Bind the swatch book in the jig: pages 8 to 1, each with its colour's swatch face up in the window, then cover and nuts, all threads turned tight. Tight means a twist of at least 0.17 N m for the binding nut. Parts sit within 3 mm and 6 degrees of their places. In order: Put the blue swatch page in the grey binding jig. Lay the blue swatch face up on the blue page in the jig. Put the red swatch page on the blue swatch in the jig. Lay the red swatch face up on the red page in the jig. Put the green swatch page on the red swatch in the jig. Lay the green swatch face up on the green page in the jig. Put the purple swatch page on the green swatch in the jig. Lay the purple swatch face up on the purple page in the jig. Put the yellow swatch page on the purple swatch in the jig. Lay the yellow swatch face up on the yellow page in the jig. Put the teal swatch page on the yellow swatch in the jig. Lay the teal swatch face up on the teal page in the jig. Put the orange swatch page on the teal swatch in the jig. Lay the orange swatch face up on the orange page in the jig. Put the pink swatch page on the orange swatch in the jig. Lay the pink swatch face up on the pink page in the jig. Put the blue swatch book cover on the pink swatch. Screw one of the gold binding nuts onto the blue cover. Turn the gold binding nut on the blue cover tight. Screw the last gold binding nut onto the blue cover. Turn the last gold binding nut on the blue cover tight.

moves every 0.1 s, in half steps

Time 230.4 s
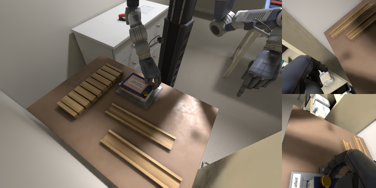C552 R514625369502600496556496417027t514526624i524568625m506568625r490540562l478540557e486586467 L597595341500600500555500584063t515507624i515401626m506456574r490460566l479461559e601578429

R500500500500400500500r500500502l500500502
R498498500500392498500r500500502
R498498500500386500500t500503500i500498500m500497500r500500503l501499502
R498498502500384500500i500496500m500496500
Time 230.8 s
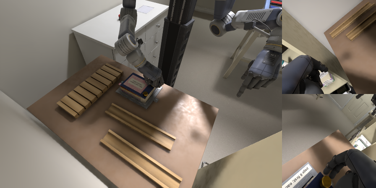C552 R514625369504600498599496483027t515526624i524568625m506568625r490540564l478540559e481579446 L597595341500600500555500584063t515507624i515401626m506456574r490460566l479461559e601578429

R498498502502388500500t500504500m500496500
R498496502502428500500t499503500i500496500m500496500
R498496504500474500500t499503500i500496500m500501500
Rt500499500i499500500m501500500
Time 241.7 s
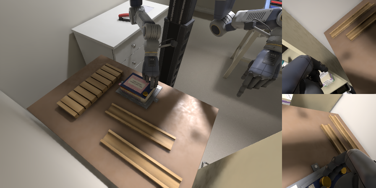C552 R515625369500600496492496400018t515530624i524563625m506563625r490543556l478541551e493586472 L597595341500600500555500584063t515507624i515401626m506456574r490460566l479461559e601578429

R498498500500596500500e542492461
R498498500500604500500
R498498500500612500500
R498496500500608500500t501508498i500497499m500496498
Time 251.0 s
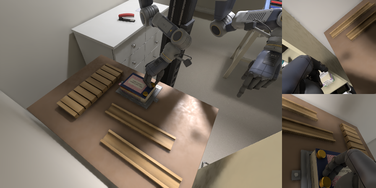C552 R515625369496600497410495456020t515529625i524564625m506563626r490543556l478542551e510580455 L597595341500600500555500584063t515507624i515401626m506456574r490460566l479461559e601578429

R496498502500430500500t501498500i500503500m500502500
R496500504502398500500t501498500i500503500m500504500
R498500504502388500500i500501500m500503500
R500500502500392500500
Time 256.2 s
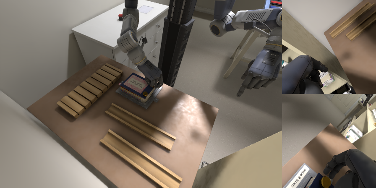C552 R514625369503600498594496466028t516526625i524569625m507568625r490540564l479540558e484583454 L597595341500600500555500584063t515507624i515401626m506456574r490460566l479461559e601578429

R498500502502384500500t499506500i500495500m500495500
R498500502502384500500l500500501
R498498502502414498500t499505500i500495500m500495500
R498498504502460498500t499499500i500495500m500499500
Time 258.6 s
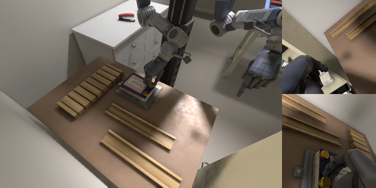C552 R515625369497600498413496451018t514530624i524563625m506562625r490543556l478542551e506582458 L597595342500600500555500584063t515507624i515401626m506456574r490460566l479461559e601578429

R498498500500536502500t501500500i500501500m500501500r500499500
R496498500500478500500t500499500i500502500m500502500r500499500
R496500502500426500500t501498500i500504500m500503500
R498500504500396500500t501498500i500504500m500504500
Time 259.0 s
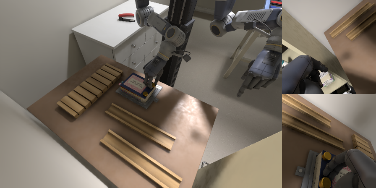C552 R514625369498600497430496429024t516527625i524566625m506565625r490542556l478542551e504583460 L597595341500600500555500584063t515507624i515401626m506456574r490460566l479461559e601578429

R498500506500388502500i500502500
R498500504498394502500
R500498500498404500500m500501500r500499502l500499503e458506533
R502500500498412500500
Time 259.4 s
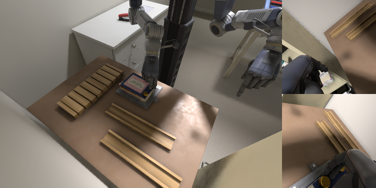C552 R514625369500600496499496400027t515526625i524567625m506568625r490541557l478541552e492586471 L597595341500600500555500584063t515507624i515401626m506456574r490460566l479461559e601578429

R500500502498416500500l501499503e474500498
R500500502500416500500r500500502l501499504e473498480
R496500502500414500500l501499502
R496500502500408500500r500499503l500500502
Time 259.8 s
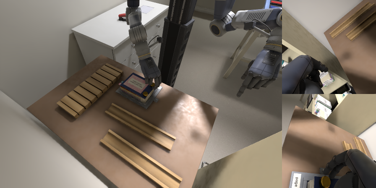C552 R514625369502600496559496419027t516526625i524567625m506568625r490541560l478540556e487586468 L597595341500600500555500584063t515507624i515401626m506456574r490460566l479461559e601578429

R500500500500400500500i500501500r500499503l500500502
R500500500500394498500
R498500500502388500500t499501499i500499500m500499500r500500504l501499503
R498500500502382500500t499506500i500496500m500495500r500500504
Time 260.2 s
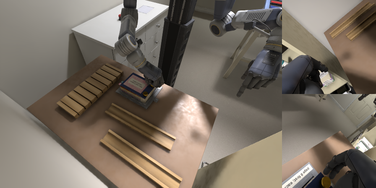C552 R514625369503600499599496487026t516527624i524567625m506567625r490540564l479539559e483580448 L597595341500600500555500584063t515507624i515401626m506456574r490460566l479461559e601578429

R498500502502382500500t499505500
R498498502500414500500t499501500i500495500m500495500
R498498502500460500500t498497500i500495500m500499500
Rt499504499i499498499m500498499
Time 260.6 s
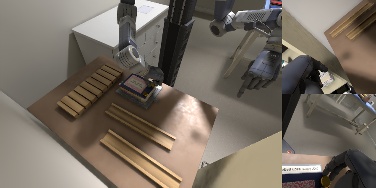C552 R514625369504600501593496537021t515528625i524564626m506564626r490540566l479539559e481569430 L597595341500600500555500584063t515507624i515401626m506456574r490460566l479461559e601578429

R498498506t500509498i499497499m500496498r500501498l500501498
Rt501514497i499495498m500495498r500500497l501500497
Rt501512497r500500497l501500497
Ri499494498m500494498r500500497l501500497
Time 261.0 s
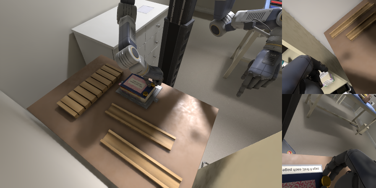C552 R514625369504600501593496537018t515531624i524564625m506563625r490540563l479539556e481569430 L596595341500600500555500584063t515507624i515401626m506456574r490460566l479461559e601578429

R500498502500512500500r500500497
R500500504500554500500r500500497l500500498
R500500504500596500500r500500497l500500498
R498500506500614498500t503510497m500496498l500501498
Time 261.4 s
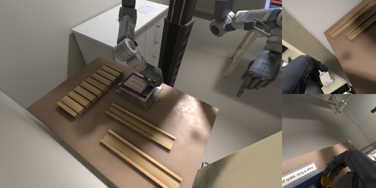C552 R514625369504600499599496489018t513531624i524564625m506562625r490540559l479539554e481577441 L597595341500600500555500584063t515507624i515401626m506456574r490460566l479461559e601578429

R500500506500618498500t504511497m500495498r500501497l500501498
R500500504500616500500
R502498502498610500500l500501499
R502498502498600498500r499501499l500501499e531514574
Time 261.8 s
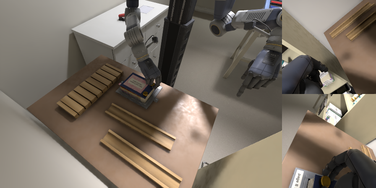C552 R514625369502600497557496418018t514531624i524564625m506562625r490541557l478541552e486585464 L597595341500600500555500584063t515507624i515401626m506456574r490460566l479461559e601578429

R502498502498590498500e531508552
R502498502498586500500e524504533
R502498502498584502500r500502499l500501499e523500515
R502498500498584502500
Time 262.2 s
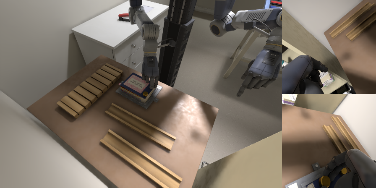C552 R514625369500600496497496400018t514531624i524564625m506562625r490542556l478542551e492586472 L597595341500600500555500584063t515507624i515401626m506456574r490460566l479461559e601578429

R502500500500588500500
R502500500500594500500
R502498500500602500500e559484444
R500498500500610502500
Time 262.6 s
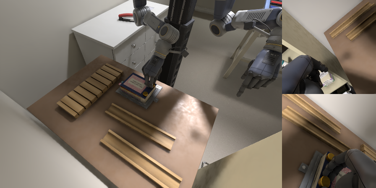C552 R514625369498600497431497428018t513530624i524564625m506562625r490543556l478542550e500585464 L597595342500600500555500584063t515507624i515401626m506456574r490460566l479461559e601578429

R502498500500604502500t503509498i499496499m500497499
R502498500498562502500t502503500i500499500m500499500
R500498498500508502500t502499500i500501500m500502500
R498498500500448500500t502498500i500503500m500503500
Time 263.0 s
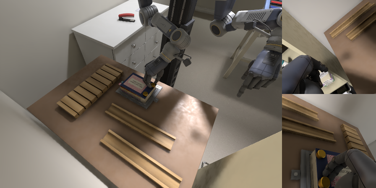C552 R514625369496600497413496451020t511528624i524564625m506562625r490543556l478542550e509580455 L597595341500600500555500584063t515507624i515401626m506456574r490460566l479461559e601578429

R498500500500406500500t502497500i500504500m500504500
R500500504500390500500i500502500m500504500
R498500504500390502500
R500498502498398502500t501499500m500503500r500499502l500499501
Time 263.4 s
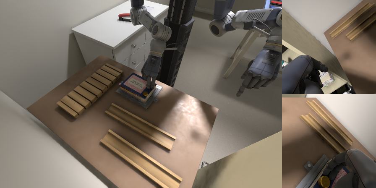C552 R514625369499600496474496404026t514526624i524567625m506567625r490543556l478542551e495586469 L596595342500600500555500584063t515507624i515401626m506456574r490460566l479461559e601578429

R500498500498410500500i500501500e461504522
R500500502500416500500l500499501
R500500502500416500500r500497504l501498505e475500487
R500498502500414498500r500498506l501499503e472498470
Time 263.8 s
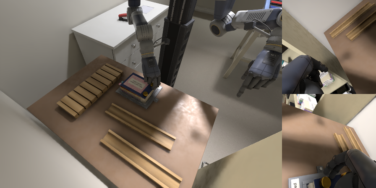C552 R515625369501600496537496407028t514526624i524568625m506568625r490540560l478540554e489586471 L597595341500600500555500584063t515507624i515401626m506456574r490460566l479461559e601578429

R496500500500410498500l501499502e463494450
R498500500500400500500r500501503l500500502
R496500502500390500500r500500502
R498500502500384500500r500500502
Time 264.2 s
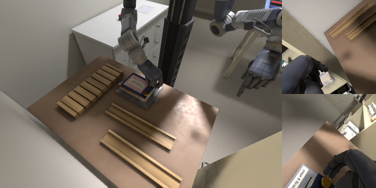C552 R515625369503600497592496460028t515526624i524568625m506568625r490540564l478540556e482584456 L597595341500600500555500584063t515507624i515401626m506456574r490460566l479461559e602578429

R498500500502382500500r500500502l500500502
R498500502502382500500
R498500502502402500500
R498500502502446500500t499499500l501500501
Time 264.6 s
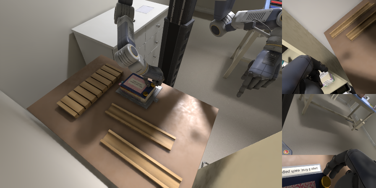C552 R514625369504600501594496534027t515526624i524568625m506568625r490540566l478540558e478570432 L597595341500600500555500584063t515507624i515401626m506456574r490460566l479461559e601578429

R498502504
hold
Rt499499500
hold
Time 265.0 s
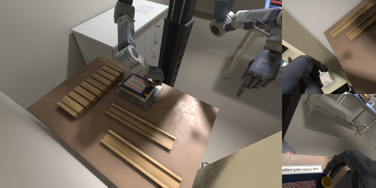C552 R514625369504600501593496537027t514526624i524568625m506568625r490540566l479540559e478568429 L597595342500600500555500584063t515507624i515401626m506456574r490460566l479461559e601578429

hold
Rt500504500i500496500m500496500l500499501
Rt500504500
Ri500496500m500496500l500500501
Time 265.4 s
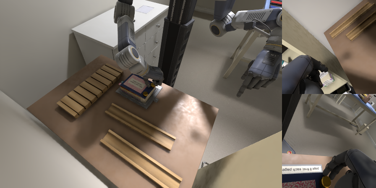C552 R514625369504600501593496537023t515528624i524565625m506565625r490540566l479539560e478568429 L597595341500600500555500584063t515507624i515401626m506456574r490460566l479461559e601578429

Rt500504500i500501500
Rt500504500m500501500
Rt500504500m500501500
Rt500501500m500499500
Rt501510497i499495499m500494498r500500499l500500499
Rt502521493i498490497m500489496r500500497l500500497
Rt503530487i498485495m499485493l501500497
Rm499486494r500500497
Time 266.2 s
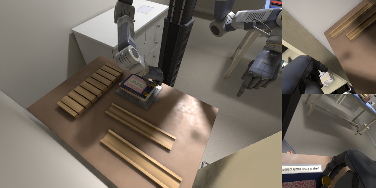C552 R514625369504600501593496537017t515532624i524564625m506564625r490540564l479539557e478568429 L597595341500600500555500584063t515507624i515401626m506456574r490460566l479461559e601578429

Rr500500497l501501498
Rl501500498
Rt504527489r500500497l500500498
Rm500486494r500500497l500500498
R500500504500506500500
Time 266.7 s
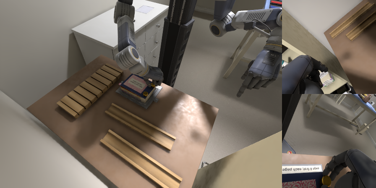C552 R514625369504600501593496536016t515533624i524564625m505563625r490540559l479540554e478568429 L597595341500600500555500584063t515507624i515401626m506456574r490460566l479461559e601578429

R500500504500522498500r500501497l500501498
R500500504500534498500
R500500506500538500500
R500500504500534500500i497486496r499501499l500501499
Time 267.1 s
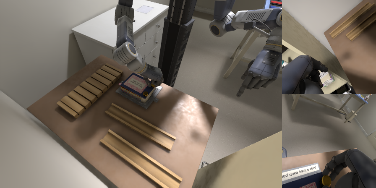C552 R514625369504600500599496514015t511533623i525564625m505563625r490541557l479541552e478573436 L596595341500600500555500584063t515507624i515401626m506456574r490460566l479461559e601578429

R500500504500520500500
hold
Rt509527489i497486495r500502499
hold
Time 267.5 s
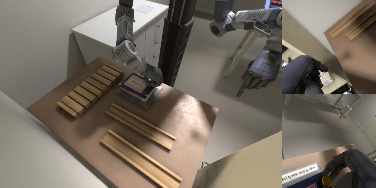C552 R514625369504600500600496508015t511533623i525564625m505563625r490543556l478542551e478575438 L597595341500600500555500584063t515507624i515401626m506456574r490460566l479461559e601578429

R500500502500506498500
R500500502500522498500
R500500504500536500500t510527489l500500499
R500500504498540500500
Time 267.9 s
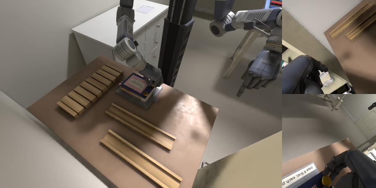C552 R514625369504600499599496490015t512533623i525564625m505563625r490543556l478542551e478577443 L597595341500600500555500584063t515507624i515401626m506456574r490460566l479461559e601578429

R502500502498534498500
R502500502500518498500
hold
hold
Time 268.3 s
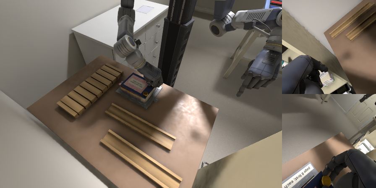C552 R514625369504600499598495479015t512533623i525564625m505563625r490543556l478542551e479580447 L597595341500600500555500584063t515507624i515401626m506456574r490460566l479461559e601578429

R500500502500518500500
R500500502500534500500t510528488i496485494
R502500502500540500500
R502500502498538500500
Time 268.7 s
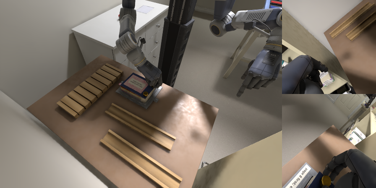C552 R514625369503600498590496457016t513533623i524564625m505563625r490543556l478542551e480582453 L597595342500600500555500584063t515507624i515401626m506456574r490460566l479461559e601578429

R500500502498524498500
hold
hold
R502500500500518500500t511528488
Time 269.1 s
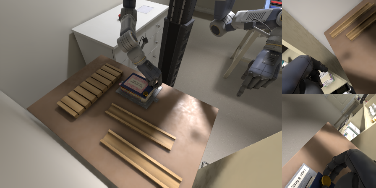C552 R514625369504600498587495450016t513533624i523565625m505562625r490543556l478542551e481583456 L597595341500600500555500584063t515507624i515401626m506456574r490460566l479461559e602578429

R502500502500534500500
R502500504500538500500i498483494m500490496
R504500506500536500500t509528488m500493497
R506500508500524498500i498481493m501500500
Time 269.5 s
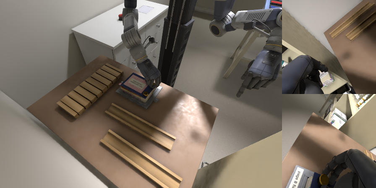C552 R513625368503600497570496429012t515533624i524565625m505554621r490543556l478542551e483585462 L596595341500600500555500584063t515507624i515401626m506456574r490460566l479461559e601578429

hold
hold
Rm500501502
R500498502500500500500
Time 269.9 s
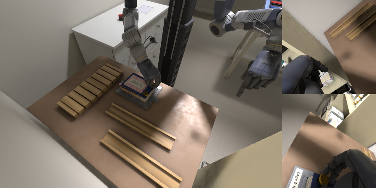C552 R513625368503600496569495427012t516533623i524566625m506555621r490543556l478542551e484585463 L596595341500600500555500584063t515507624i515401626m506456574r490460566l479461559e601578429

hold
R502498502
hold
R500500502
Rt506527488i497479492
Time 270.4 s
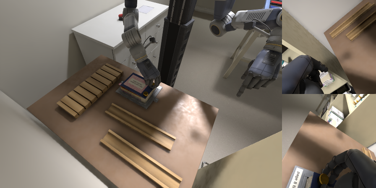C552 R513625368503600497569495427012t516534623i524566625m506556622r490543556l478542551e484585463 L597595341500600500555500584063t515507624i515401626m506456574r490460566l479461559e602578429

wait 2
Rt505524490i496480492
Rt503512496i498490497
R500498502t500499500i501500500
Rt500498500i501501500m500502500
Rt500497500i500503500m500503500
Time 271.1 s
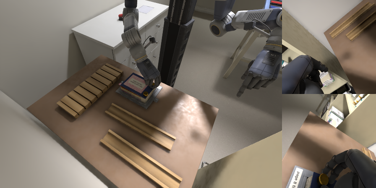C552 R513625368503600497569495428016t515532623i525568625m506556622r490543556l478542551e484585463 L597595341500600500555500584063t515507624i515401626m506456574r490460566l479461559e602578429

Rt501497500i500504500m500505500
Rt500493500i499505500m500509501r500498502l501499502
Rt500492501i499502500m500509502r500499504l500499503
Rt499492501i499498500m501507502r500498507l501498506
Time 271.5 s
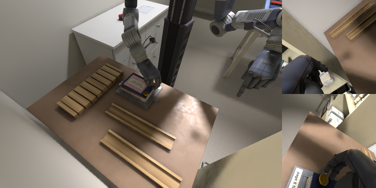C552 R513625368503600496569495428029t516526624i524572625m506566624r490542559l478540553e484585463 L597595341500600500555500584063t515507624i515401626m506456574r490460566l479461559e602578429

R502498506l500499504
R508496508t499495501m500502501r500500504
R510496507i500499500r500500502l500500502
Rt500501500r500500502
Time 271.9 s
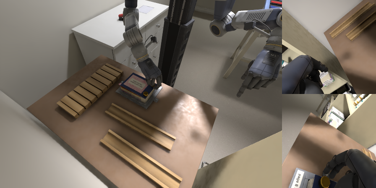C552 R515625369503600497569495428034t515521625i524570625m506569625r490541564l478539557e484585463 L597595341500600500555500584063t515507624i515401626m506456574r490460566l479461559e602578429

R500498504t500503500l501500502
Rr500500502
Rt500502500r500499501l501500501
Rr500499501l500500501
hold
R500502504
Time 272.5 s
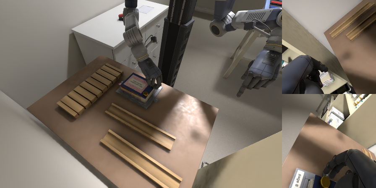C552 R515625369503600496569495428031t515524625i524570625m506569625r490540566l478539559e484585463 L597595341500600500555500584063t515507624i515401626m506456574r490460566l479461559e602578429

R500504504t500506500i500495500m500495500
hold
R500502504t500506500i500495500m500495500
Rt500506500i500495500m500495500
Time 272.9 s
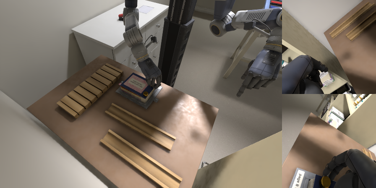C552 R515625369503600496569495428022t515528625i524565626m506564626r490540566l478539559e484585464 L597595341500600500555500584063t515507624i515401626m506456574r490460566l479461559e601578429

Rt500506500i500499500m501500500
Rt500502499i500499499m500499499
Rt502516495i499492498m500493497r500500498l501500499
Rt503528489i498486495m499486494r500500497l501500497
Rt504535484i497482493m499482492r500500497
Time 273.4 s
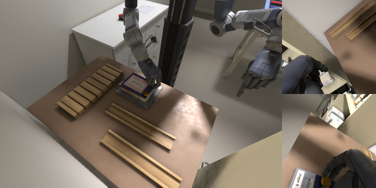C552 R515625369503600497569495428017t515531624i524563625m506563625r490540564l479539558e484585464 L597595341500600500555500584063t515507624i515401626m506456574r490460566l479461559e601578429

Rr500500497l501500497
Rr500500497
Rt505533485i497483494r500500497l500500498
Rr500500497l500500498
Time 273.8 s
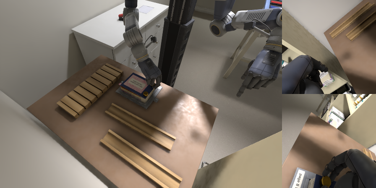C552 R515625370503600497569495428015t514532624i525563625m505562625r490540561l479539555e484585464 L597595341500600500555500584063t515507624i515401626m506456574r490460566l479461559e602578429

R502500502500502500500
R502500502500516500500r500501497l500501498
R502500504498532500500
R502500504498540500500
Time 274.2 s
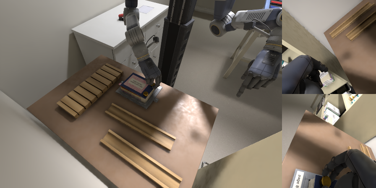C552 R515625370503600496560495420015t512532624i525562625m505562625r490540558l479540552e485586466 L596595341500600500555500584063t515507624i515401626m506456574r490460566l479461559e602578429

R502500502500536500500t508532485i496483493r500501499l500501499
R502500502500522500500
hold
R502498502t511532486i496483493r499501499l500501499
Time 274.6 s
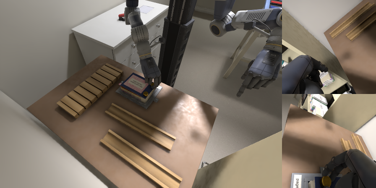C552 R515625370502600496545496411014t510533623i525562625m505562625r490541557l478541552e485586469 L597595341500600500555500584063t515507624i515401626m506456574r490460566l479461559e602578429

hold
R502498502498502498500t512532486i496482493r499501499
R502498502498514498500
R502498502498528500500
